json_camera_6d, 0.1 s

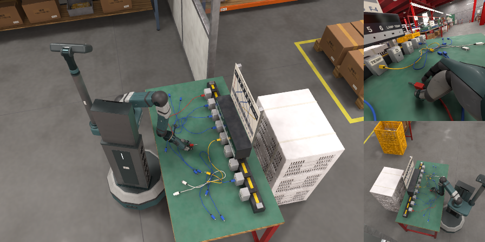R 63 177 2200, 76 13 63, 35 74 -57, 17, tips 16 25 124, 15 69 125, 6 44 75. Base. Camera 1874, -2 -60 -80
{"arm": {"position": [0.063, 0.177, 2.200], "rotation": [0.550, -0.654, -0.520, 0.345, 0.745, -0.571], "gripper": 0.017, "thumb": [0.016, 0.025, 0.124], "index": [0.015, 0.069, 0.125], "middle": [0.006, 0.044, 0.075]}, "base": [0.000, 0.000, 0.000]}

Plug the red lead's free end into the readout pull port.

{"arm": {"position": [0.063, 0.178, 2.201], "rotation": [0.551, -0.653, -0.520, 0.344, 0.745, -0.572], "gripper": 0.015, "thumb": [0.015, 0.027, 0.124], "index": [0.015, 0.067, 0.125], "middle": [0.006, 0.044, 0.075]}, "base": [0.000, 0.000, 0.000]}
